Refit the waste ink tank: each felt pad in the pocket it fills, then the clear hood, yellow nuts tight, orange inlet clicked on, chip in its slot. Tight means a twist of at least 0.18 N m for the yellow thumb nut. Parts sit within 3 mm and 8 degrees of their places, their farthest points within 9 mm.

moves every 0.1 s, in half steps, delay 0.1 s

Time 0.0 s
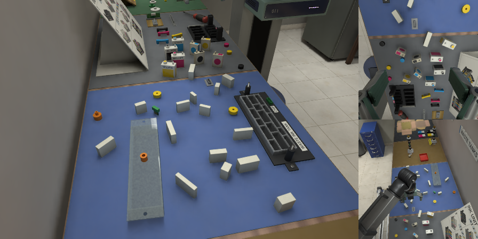C541 R521554444500600500402500482096e535505462

hold
B504500500
B514500500
B529500500
B542500500
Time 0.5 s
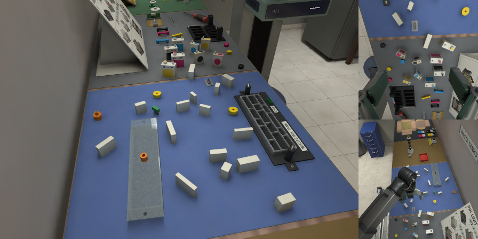C541 R521554440500600500402500482096e536505460

B552500500
B558500500
B561500499
B560500499
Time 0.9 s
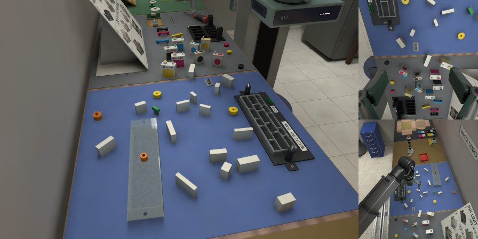C541 R526554417500600500402500482096e539505440

B555500500
B547501500
B535501500
B521500500
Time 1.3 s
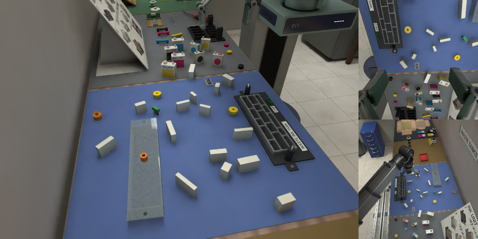C541 R530555395500600500402500482096e544505416

B508499500
hold
hold
hold
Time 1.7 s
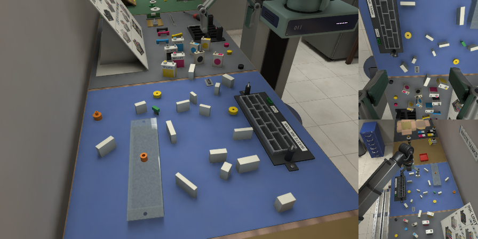C541 R530554392500600500402500483096e544505410

hold
R498504501
R490522506500494500500
R476550515500486500500
R460586524500476500500
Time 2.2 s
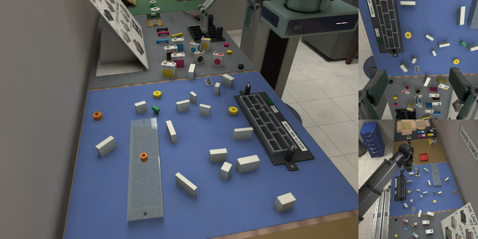C541 R530555392500600500402500482096e544506411

R446614533500466500460
R437632537500462500460
R436638539500460500460
R442630536500464500460
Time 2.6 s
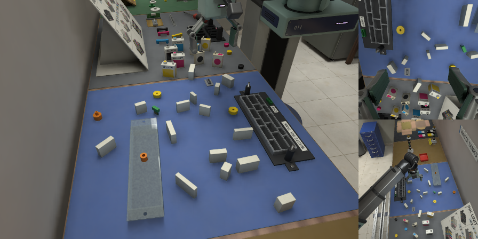C541 R522571396500600500406500467088e538520415

R451614531500468500460
R461588525500474500474
R473564518498480501500
R485538510
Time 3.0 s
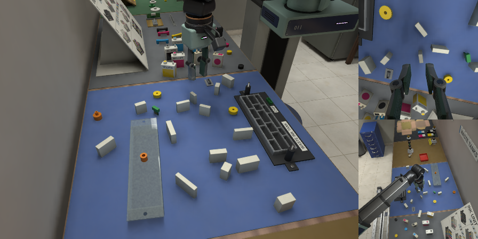C541 R514590402501600500414501450021e530537420

R491520505
hold
hold
R500500500
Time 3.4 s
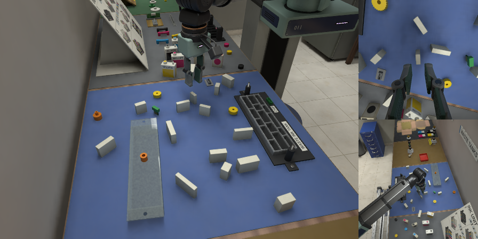C541 R512595403500600499416500445021e529541421

hold
R500504500
R500526500500498500500
R501552502500496500500
R501564502
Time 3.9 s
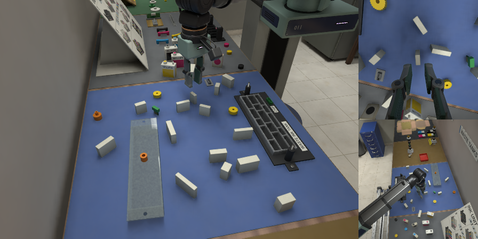C541 R512597403500600499417500445021e529542421

R501562502
R500546500500498500500
R500532500500498500486
R500518500
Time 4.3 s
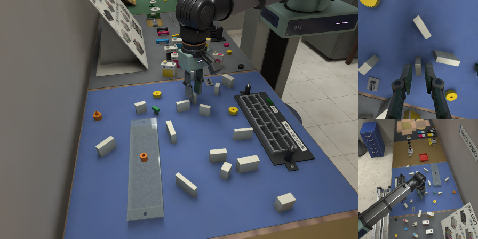C541 R512606403500600500417500444021e529550421

hold
R500504500
hold
hold
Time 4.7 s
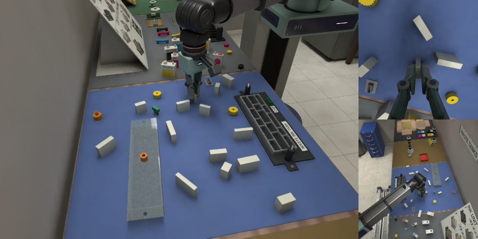C541 R512607403500600500418500443008e529552421

R500504500500500500497
hold
hold
R500482500
R503456497500502500500
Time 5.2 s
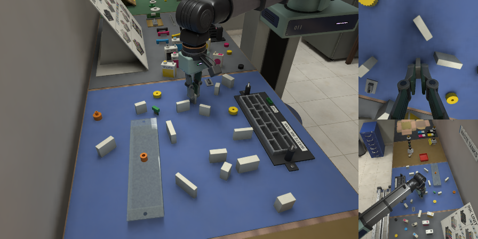C541 R512607403500600500418500443007e529552421

R520422486500506500500
R544402471500512500500
R577416448502518499500
R605442429502522499500
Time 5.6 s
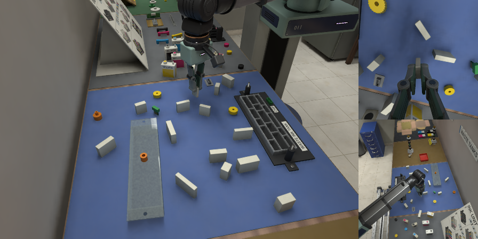C541 R514598401500600499416500445007e531543420

R625470415500524500500
R632488409500526500500
R635496406500528500500
R635498406500528500500
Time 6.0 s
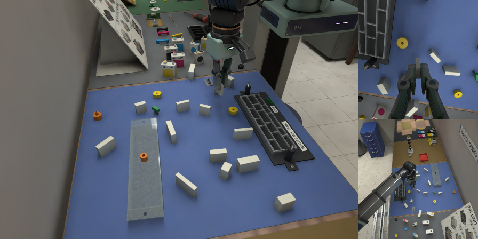C541 R532591389500600500410500456007e547537409

R635500406500528500500
R632502411500526500500
R619508420499524498500
R601516433499520498500
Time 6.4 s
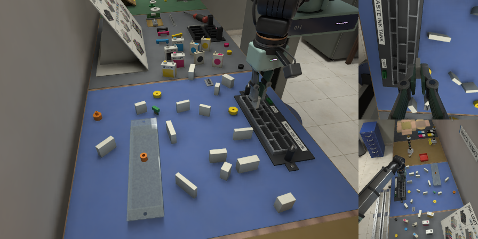C541 R553590374499600500404499471007e565537396

R572526452499516498500
R545530470499512498500
R521524485
hold
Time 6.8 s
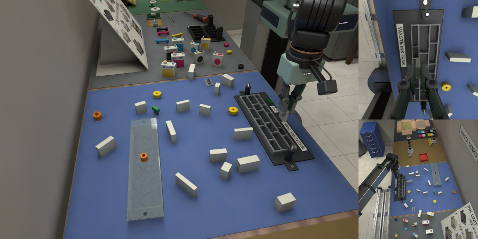C541 R567594365500600500402500481007e577540388

hold
R502502499
hold
hold
R500512500
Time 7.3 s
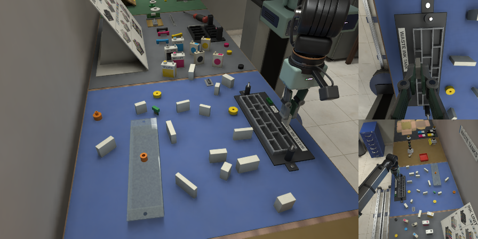C541 R568596364500600500402500482007e577541387

R500522500
R500532500
R500536500
R500536500
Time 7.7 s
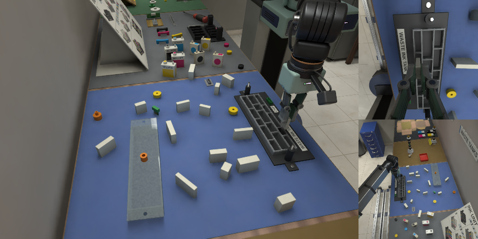C541 R568599364500600500402500482007e577543387

R500534500
R500530500
R500528500
R500522500
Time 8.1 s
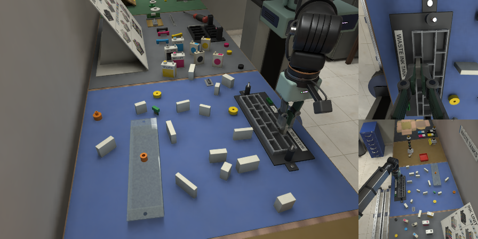C541 R568604364500600500402500482007e577548387

R500518500
R500512500
hold
hold
R500504500500500500511
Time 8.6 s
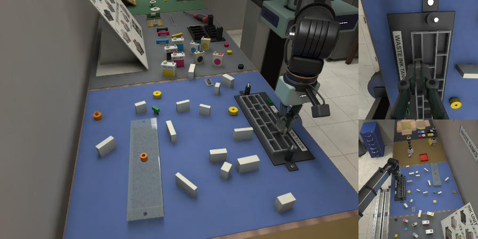C541 R568606364500600500402500482007e577551387

hold
R500502500
R500498500
R497474503
R487452506500494500508
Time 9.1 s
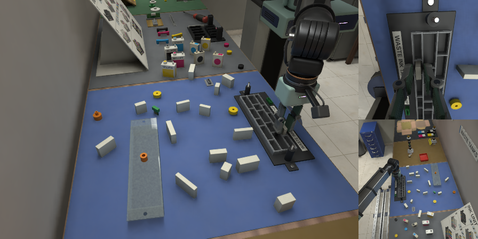C541 R568607364500600500402500482018e577551387

R450440524500470500500
R411442544502444499500
R374458562500424500500
R355474570500414500500
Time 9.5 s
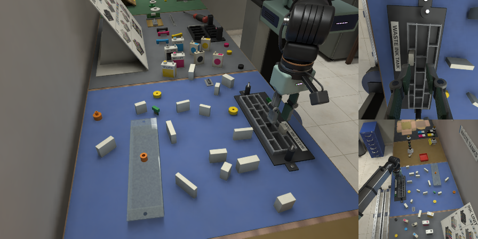C541 R562599367500600500405500470026e572544390

R348490574501410502500
R348496574501410502500
R360502569501418502500
R377504560500428500500
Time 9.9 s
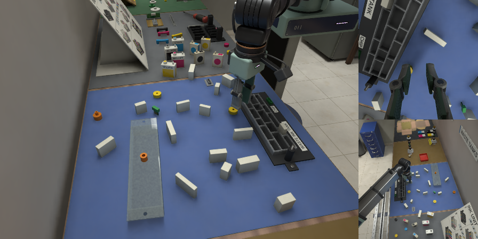C541 R538595379500600500429500429026e552541399

R407510545500444500500
R437512530500460500500
R465512517501476502500
hold
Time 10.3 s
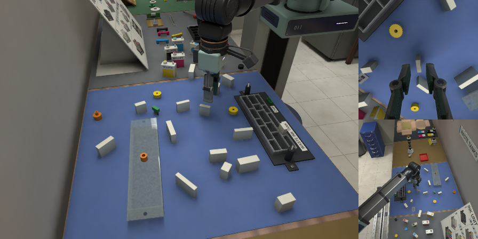C541 R522597387501600500457500410026e537542406

hold
R498500501
hold
hold
hold
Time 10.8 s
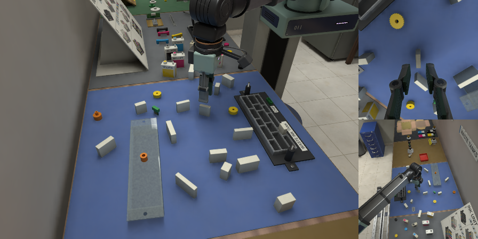C541 R519597388500600501462500407026e535543407

R500518500
R500536500500502500500
R500550500
R500552500
R500542500
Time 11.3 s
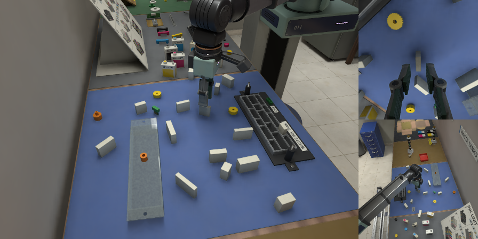C541 R519602388500600501461501408026e535546407

R500530500500500500481
R500518500
hold
hold
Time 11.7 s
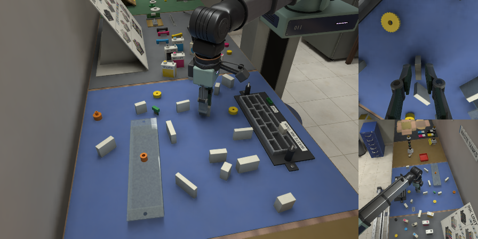C541 R519607388500600501461501408015e535551407

hold
hold
R500504500500500500497
hold
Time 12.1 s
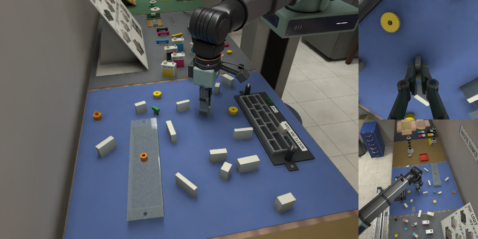C541 R519607388500600501461500408008e535552407

hold
R500480500
R506452500499504498500
R528418499499520498500
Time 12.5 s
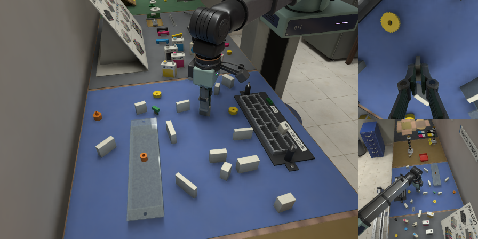C541 R519607388500600501461501408007e535551407

R561400501500542500500
R601418498500566500500
R633446500500584500500
R653474498500592500500
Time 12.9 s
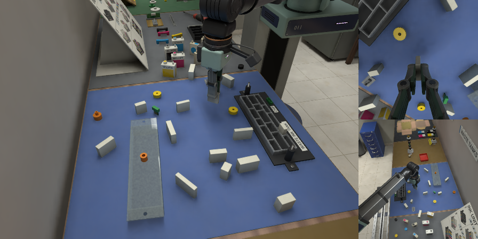C541 R527594388500600500445500416007e542540407

R657492500500594500500
R646504499500588500500
R626514500500578500500
R591524499500562500500
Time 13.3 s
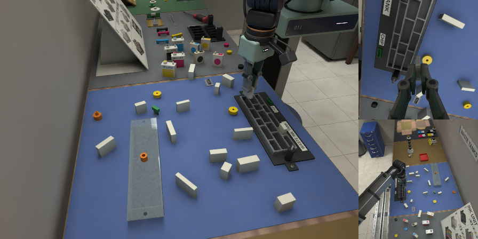C541 R551591388499600500412500453007e564537409

R557530499499546498500
R528524499
hold
hold
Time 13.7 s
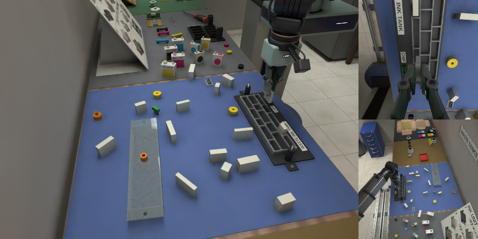C541 R563595387499600500402499480007e575541410

hold
hold
R500512500
R498524501
R498534501
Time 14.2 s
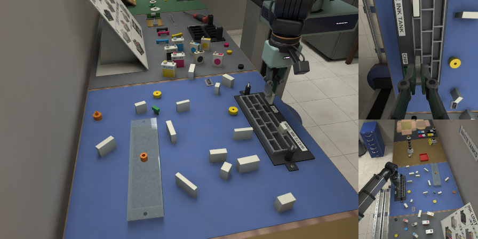C541 R564596387500600500402500482007e575542410

R500536500
R500536500
R501534502
R500530500
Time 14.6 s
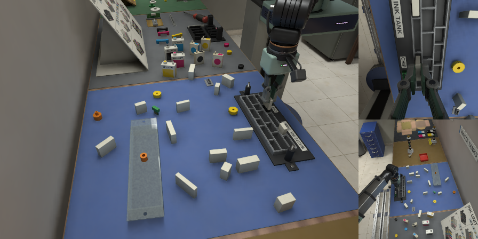C541 R564601388500600500402500482007e575546410

R500526500
R500522500
R500520500
hold
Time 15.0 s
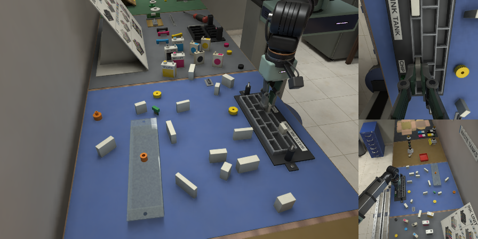C541 R563605388500600500402500482007e575550410

hold
hold
R500506500500502500511
R500504500
hold
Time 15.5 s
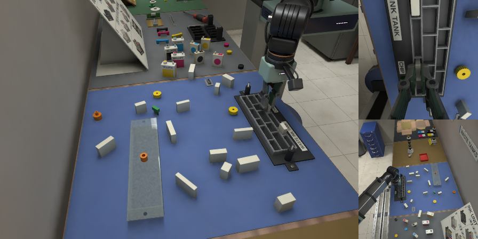C541 R563606388500600500402500482007e575551410

R500492500500500500500
R495472504
R486452512500504500511
R454440539500520500500
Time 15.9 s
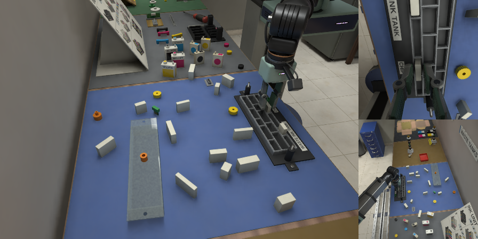C541 R563606388500600500402500482018e575550410

R419442569500538500500
R389458592500550500500
R377476605500556500500
R380492602500554500500
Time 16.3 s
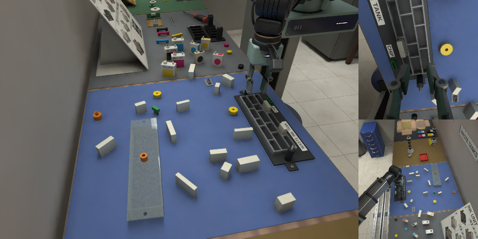C541 R553597396500600500400500498029e566543417

R392500592501548502500
R418508570503536500500
R444514548503526500500
R468512527
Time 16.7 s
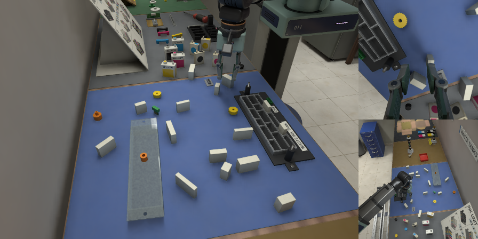C541 R535596411500600500403500525029e551542430

hold
hold
hold
hold
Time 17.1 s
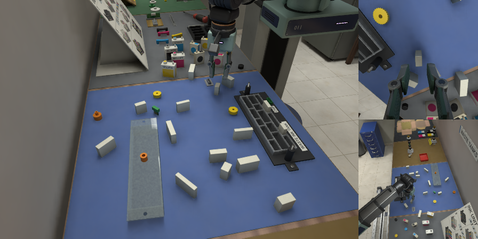C541 R531598414500600500405500531029e548543433

R500518500
R500534500
R500548500
R500550500
R500542500
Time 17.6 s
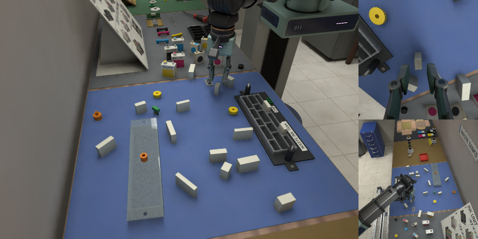C541 R531602414500600501405500531029e548547433

R500530500498498501480
R500518500
R500510500
R500504500500500500500
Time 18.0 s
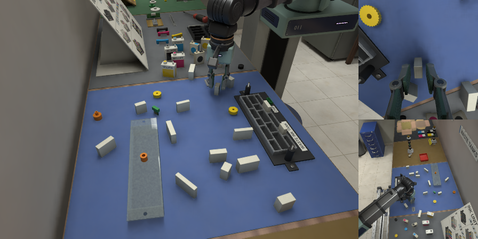C541 R531607415500600500405500531018e548552433

R499504498500500500495
hold
hold
R500504500500500500506
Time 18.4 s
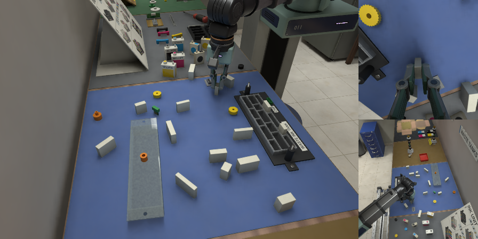C541 R531607415500600500405500530011e548552433

hold
hold
R500478500
R502452496
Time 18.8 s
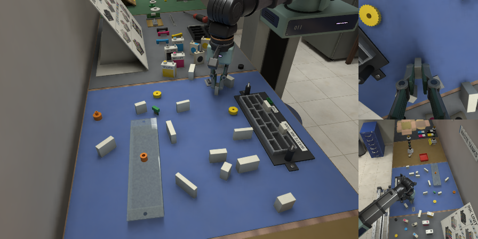C541 R531607415500600500405500530011e548552433

R516418473500490500500
R533402443500480500500
R556418405500468500500
R574446377502460499500
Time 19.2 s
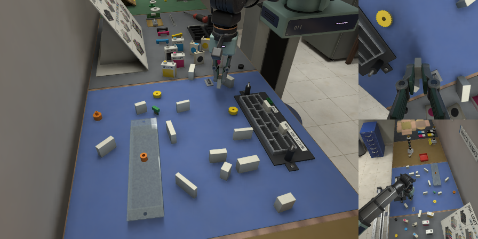C541 R533597411500600500404500526011e550543430

R585474359502454499500
R587490355500452500500
R582504365499456498500
R571514382499462498500
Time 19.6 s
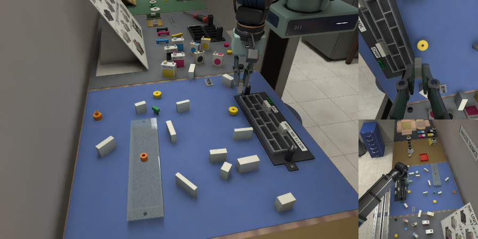C541 R545591391499600501400499503011e559537411

R551526415499470498500
R533530446499478498500
R516526473
hold
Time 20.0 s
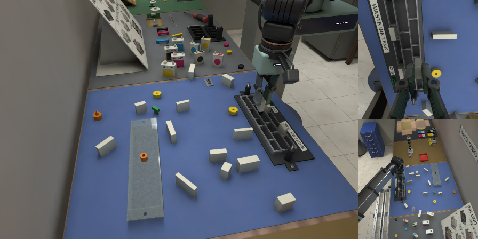C541 R555594375500600501401500485011e566540397

hold
hold
hold
R501512502
R501522502
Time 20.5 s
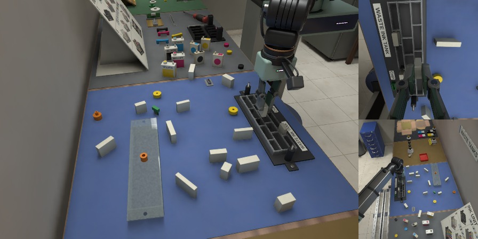C541 R556596374500600500402500482011e567541396

R501532502
R500536500
R498536501
R498534501
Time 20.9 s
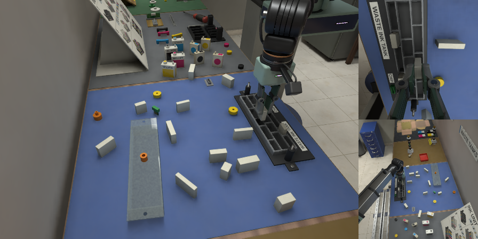C541 R556600374500600500402500482011e567545396

R500530500
R500526500
R500524500
R500520500
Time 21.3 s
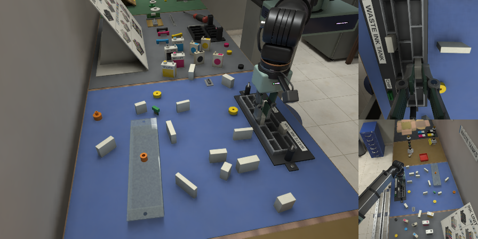C541 R556604374500600500402500482011e567549396

hold
hold
hold
R500504500500500500511
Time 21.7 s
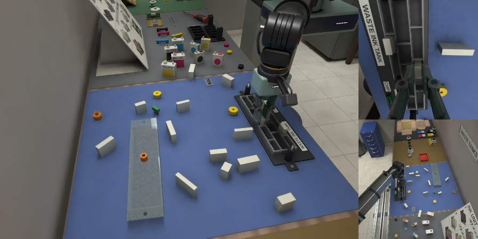C541 R556606374500600500402500482011e567551396

hold
R500502500
R500494500
R498476501
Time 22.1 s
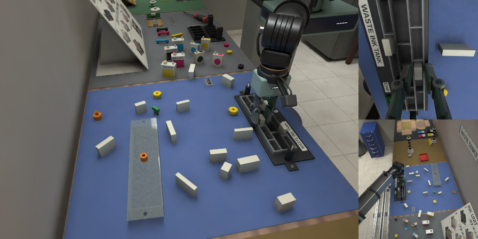C541 R556607374500600500402500482022e567551396

R489458499500500500508
R454444495500498500500
R414440489500496500500
R376454484500494500500
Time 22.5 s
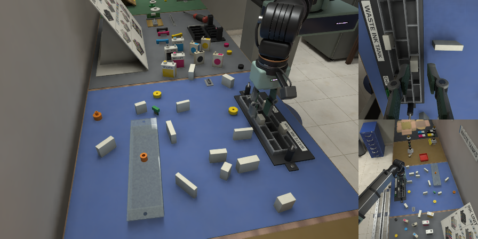C541 R552600373500600500402500482030e565546396

R355472481500492500500
R344488480500492500500
R338496480500492500500
R340500481501492502500
